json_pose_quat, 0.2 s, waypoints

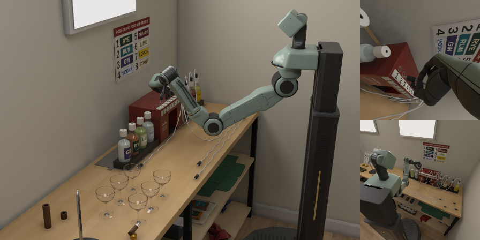R 713 -104 291, -20 -69 -70, 91 -39 12, 0, tips 23 44 128, 26 63 131, 8 54 76, -13 52 68. Base. Camera 155 2368 1125, 17 -91 -37, -98 -19 0
{"arm": {"position": [0.713, -0.104, 0.291], "rotation": [0.257, 0.780, 0.490, -0.292], "gripper": 0.000, "thumb": [0.023, 0.044, 0.128], "index": [0.026, 0.063, 0.131], "middle": [0.008, 0.054, 0.076], "ring": [-0.013, 0.052, 0.068]}, "base": [0.000, 0.000, 0.000]}

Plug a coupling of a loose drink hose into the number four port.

{"arm": {"position": [0.717, -0.153, 0.297], "rotation": [0.264, 0.770, 0.466, -0.347], "thumb": [0.024, 0.052, 0.125], "index": [0.027, 0.055, 0.126]}}
